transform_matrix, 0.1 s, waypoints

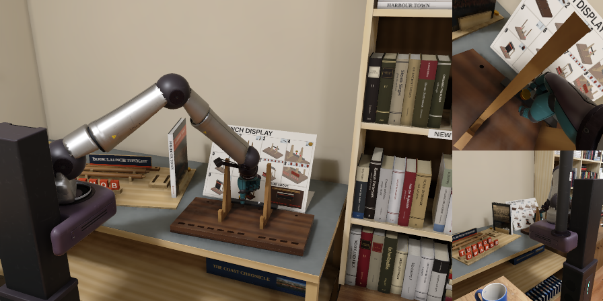R 548 -346 74, -1 5 -100, 97 23 0, 21, tips 16 24 124, 15 78 127, 6 44 74, -10 41 66, -21 39 59. Base. Camera -790 -825 802, 87 35 -36, 37 -93 -1
matrix: -0.230 0.973 -0.014 0.548 0.972 0.230 0.052 -0.346 0.053 -0.001 -0.999 0.074; gripper: 0.021; thumb: 0.016 0.024 0.124; index: 0.015 0.078 0.127; middle: 0.006 0.044 0.074; ring: -0.010 0.041 0.066; little: -0.021 0.039 0.059
base: 0.000 0.000 0.000

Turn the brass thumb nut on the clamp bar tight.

matrix: -0.233 0.972 -0.019 0.583 0.971 0.234 0.045 -0.344 0.048 -0.008 -0.999 0.074; gripper: 0.017; thumb: 0.015 0.024 0.124; index: 0.015 0.067 0.125; ring: -0.010 0.040 0.065; little: -0.022 0.039 0.059
base: 0.000 0.000 -0.002
